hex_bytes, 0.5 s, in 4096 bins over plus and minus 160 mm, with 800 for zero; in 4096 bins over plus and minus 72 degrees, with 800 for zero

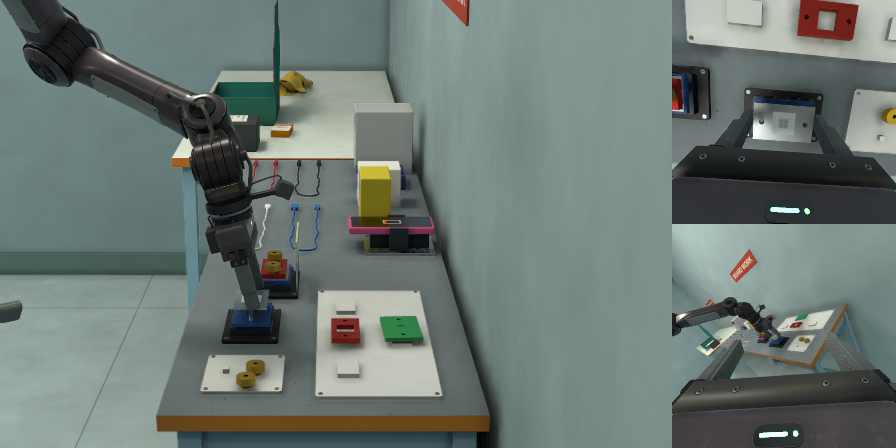R -376 402 1117, 72 7 69, 60 44 -67, 110. L -123 596 1586, 25 97 0, 0 -1 -100, 80. Base. Camera 651, 0 29 96, 100 0 0

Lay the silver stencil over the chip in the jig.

8008008008008008000007EC7F584A80080080054A800800800
